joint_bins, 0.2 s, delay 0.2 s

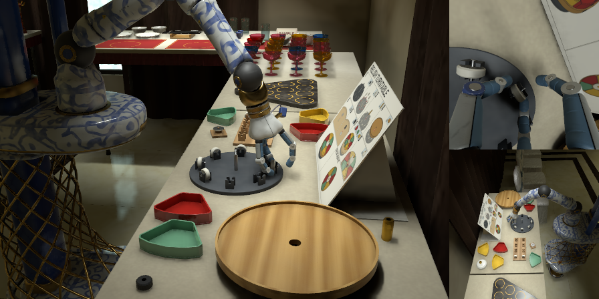R joints -4 52 -20 92 44 26 16, 640 -90 32, 31 0 -95, 47 -87 16, 47, tips 0 -31 146, 27 15 147, -27 16 147. Torso joints 514. Base. Camera 715 -1252 574, -17 90 -39, 98 17 -2

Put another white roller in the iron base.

119 115 123 127 117 142 130 90 128 128 128 128 128 128 128 128 128 128 128 128 128
